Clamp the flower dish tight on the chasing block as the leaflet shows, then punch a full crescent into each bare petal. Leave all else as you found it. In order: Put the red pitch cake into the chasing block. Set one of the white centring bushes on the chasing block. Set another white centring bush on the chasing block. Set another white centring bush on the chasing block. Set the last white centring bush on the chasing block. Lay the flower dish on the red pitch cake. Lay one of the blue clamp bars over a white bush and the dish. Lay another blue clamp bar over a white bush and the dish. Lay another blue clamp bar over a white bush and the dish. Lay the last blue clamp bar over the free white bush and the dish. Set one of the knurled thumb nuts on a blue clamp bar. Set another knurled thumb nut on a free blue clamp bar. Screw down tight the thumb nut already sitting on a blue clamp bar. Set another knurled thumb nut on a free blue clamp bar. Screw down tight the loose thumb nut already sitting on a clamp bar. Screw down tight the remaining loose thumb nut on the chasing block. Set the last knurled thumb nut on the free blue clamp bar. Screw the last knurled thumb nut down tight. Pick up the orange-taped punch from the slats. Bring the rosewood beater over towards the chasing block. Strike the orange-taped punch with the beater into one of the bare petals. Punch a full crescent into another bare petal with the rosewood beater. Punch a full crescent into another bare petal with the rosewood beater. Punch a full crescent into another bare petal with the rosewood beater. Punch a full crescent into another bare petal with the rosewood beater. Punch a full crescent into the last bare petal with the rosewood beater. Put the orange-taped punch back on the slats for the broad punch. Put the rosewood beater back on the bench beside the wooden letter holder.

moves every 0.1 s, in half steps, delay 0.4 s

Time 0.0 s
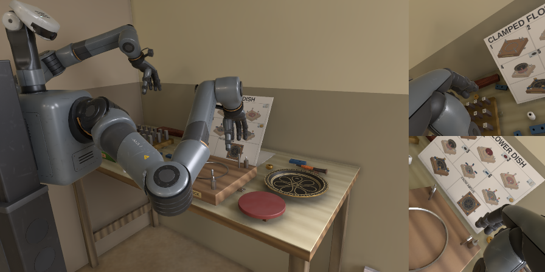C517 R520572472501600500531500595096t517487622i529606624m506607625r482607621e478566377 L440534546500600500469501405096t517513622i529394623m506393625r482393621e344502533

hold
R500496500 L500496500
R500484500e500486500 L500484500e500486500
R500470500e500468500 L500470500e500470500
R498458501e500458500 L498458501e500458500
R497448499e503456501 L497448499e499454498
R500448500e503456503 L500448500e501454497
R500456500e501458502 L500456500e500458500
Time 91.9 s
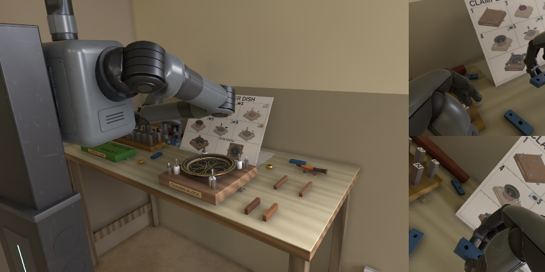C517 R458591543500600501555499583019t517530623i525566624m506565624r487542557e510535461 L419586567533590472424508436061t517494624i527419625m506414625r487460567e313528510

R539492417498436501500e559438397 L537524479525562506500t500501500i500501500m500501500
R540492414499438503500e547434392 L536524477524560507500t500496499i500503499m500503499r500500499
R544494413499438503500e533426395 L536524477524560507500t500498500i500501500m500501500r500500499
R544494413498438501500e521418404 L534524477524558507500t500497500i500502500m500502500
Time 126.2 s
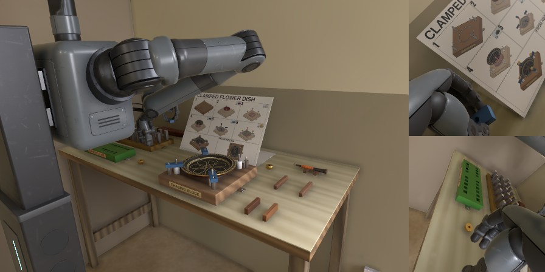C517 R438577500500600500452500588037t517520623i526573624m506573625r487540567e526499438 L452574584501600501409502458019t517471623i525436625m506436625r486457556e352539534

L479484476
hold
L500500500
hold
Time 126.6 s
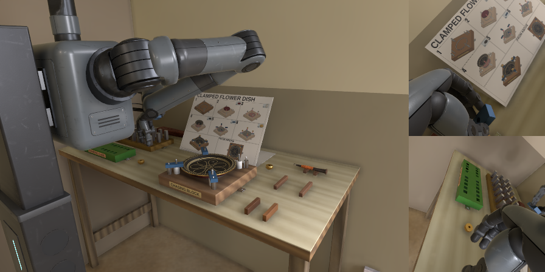C517 R438577500500600500452500588037t517520623i526573624m506573625r487540567e526499438 L440566570501600501409502458017t517471623i525435625m506438624r486457556e335533527

B500500498
Li499510497m500504498 B500500490
B499500475
L504498499 B498500456
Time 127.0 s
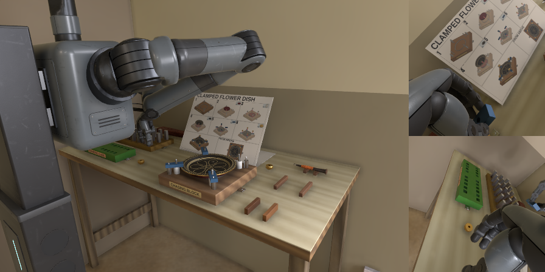C517 R439577500500600500452500588037t517520623i526573624m506573625r487540567e526499438 L438565568501600501409501458017t517471623i525435625m506438624r486457556e332531526

B498500442
R505500496 L505498496 B498500434
B497500433
B497500437
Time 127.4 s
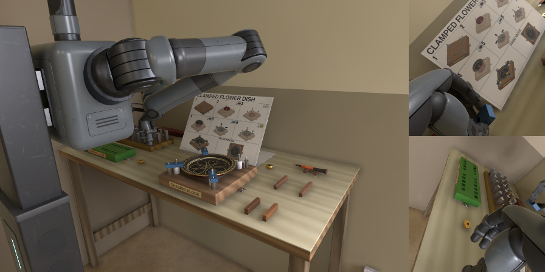C517 R442577499501600500456500590037t517520623i526573624m506573625r487540567e526499435 L444565567501600500407501462017t517471623i525435625m506438624r486457556e335531528

B498500448
B499500463
B499500480
R499500503 L497500503
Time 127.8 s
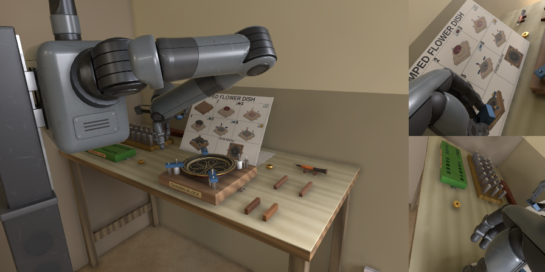C517 R456577489500600500474500597037t517520623i526573624m506573625r487540567e526499411 L471565555501600500402501481017t517471623i525435625m506438624r486457556e356531539

hold
R496498501 L496498501
hold
hold
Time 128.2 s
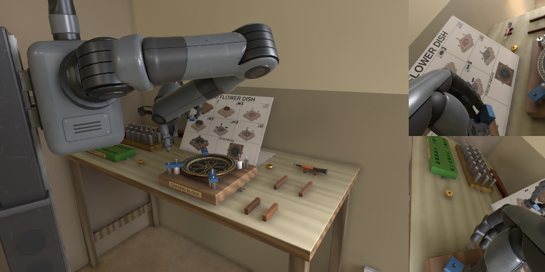C517 R462577483500600500484500599037t517520623i526573624m506573625r487540567e523499396 L484565548501600500400501491017t517471623i525435625m506438624r486457556e370531543

hold
L519506474500520500500
L539514448500540500500
L556518430500554500500
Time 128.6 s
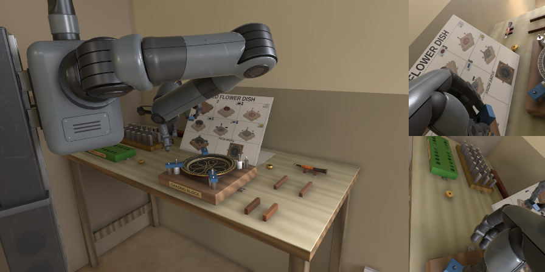C517 R461577484500600500483500599037t517520623i526573624m506573625r487540567e523499397 L483565548501600500400501490017t517471623i525435625m506438624r486457556e369531543

L565522418500562500500
L567524413500564500500
L565524414500566500500
L564522412500566500500
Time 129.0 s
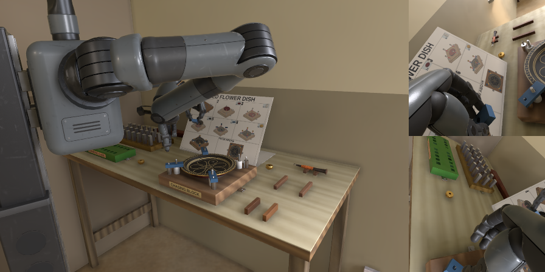C517 R461577484501600500483500599037t517520623i526573624m506573625r487540567e523499397 L488567541501600500400501510017t517471623i525435625m506438624r486457556e373532544

L564522412500566500500
L566522411500566500500
L567522413499566498500
L566522416499566498500
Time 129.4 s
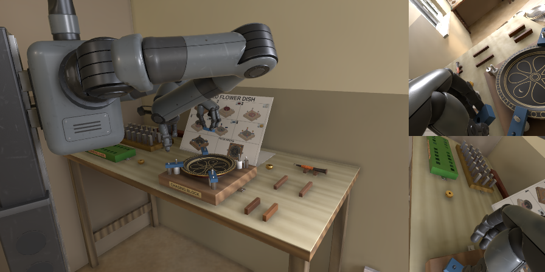C517 R461577484500600500483500599037t517520623i526573624m506573625r487540567e523499397 L503572523500600500417500556017t517471623i525435625m506438624r486457556e393538545

L564522416500564500500
L553518428500554500500
L540514446499542498500
L522506471499522498500
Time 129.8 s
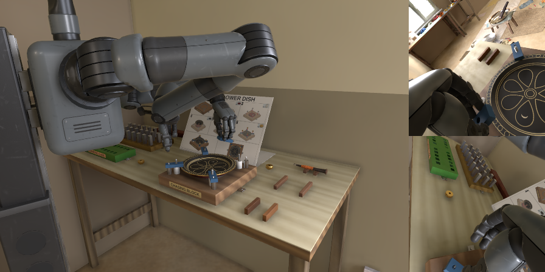C517 R461577484500600500483500599037t517520623i526573624m506573625r487540567e523499397 L517578504500600500454500589017t517471623i525435625m506438624r486457556e418540539

hold
hold
hold
hold
